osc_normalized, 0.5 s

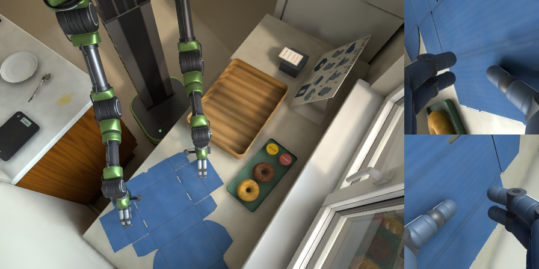R 711 -521 834, 64 -33 -69, 62 -32 72, 32, tips 0 -25 145, 12 24 147, -12 24 147. L 722 -116 834, 62 -40 -67, -56 36 -74, 31, tips 0 24 145, 12 -24 146, -12 -24 146. Base. Camera 999 -258 2120, -32 18 -93, 56 83 -3

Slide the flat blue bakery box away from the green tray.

[-0.153, -0.051, -0.003, 0.004, 0.003, 0.261, 0.45, 0.000, -0.011, 0.006, 0.000, 0.000, 0.000, 0.000, 0.000, 0.000, -0.426, -0.075, 0.002, 0.002, 0.000, 0.031, 0.43, 0.000, 0.007, 0.000, 0.000, 0.000, 0.000, 0.000, 0.000, 0.000, 0.000, 0.000, 0.000]
